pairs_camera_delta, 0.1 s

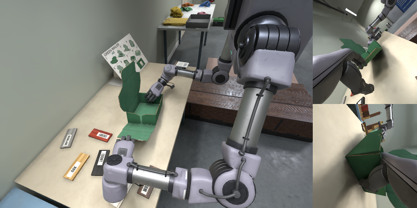R -44 -20 1038, -60 62 50, -19 49 -85, 3, tips 16 35 124, 21 53 124, 5 53 125, -11 54 121, -30 55 109. L -121 209 681, -12 30 95, -12 94 -31, 57, tips 15 -11 124, 24 -83 125, 5 -83 125, -14 -83 122, -36 -84 110. Base. Camera 714, -7 -72 -68

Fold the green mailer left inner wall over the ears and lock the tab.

R: position x=+3 y=+7 z=+2 rotation rx=+0.0 ry=-1.1 rz=+1.4 grip=-3 thumb thumb_x=+4 thumb_y=+35 thumb_z=-18 index index_x=-1 index_y=-17 index_z=-8 middle middle_x=+0 middle_y=-9 middle_z=-5 ring ring_x=+0 ring_y=-4 ring_z=-2 little little_x=+0 little_y=+0 little_z=+0 | L: position x=+4 y=+0 z=+13 rotation rx=+5.0 ry=+0.3 rz=-1.2 grip=-1 thumb thumb_x=+0 thumb_y=+0 thumb_z=+0 index index_x=+0 index_y=+0 index_z=+0 middle middle_x=+0 middle_y=+0 middle_z=+0 ring ring_x=+0 ring_y=+1 ring_z=+0 little little_x=+0 little_y=+0 little_z=+0 | base forward=+0 left=+0 turn_left=+0.0
